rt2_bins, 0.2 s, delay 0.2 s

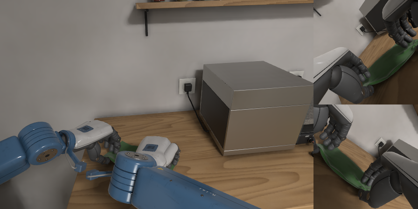R 588 147 29, 34 9 -93, 85 40 35, 23, tips 21 45 176, 30 90 178, 5 89 178, -18 90 173, -39 92 155. L 545 327 31, 34 10 -94, -93 -10 -35, 24, tips 22 -44 176, 30 -89 178, 6 -89 178, -18 -89 172, -40 -92 155. Camera 217 -167 521, 69 56 -46, 62 -78 -3

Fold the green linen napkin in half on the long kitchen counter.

0 119 125 138 125 138 128 185 128 124 128 128 133 128 128 134 128 128 133 128 128 133 128 116 128 139 125 137 128 188 128 132 128 128 123 128 128 122 128 128 123 128 128 123 128
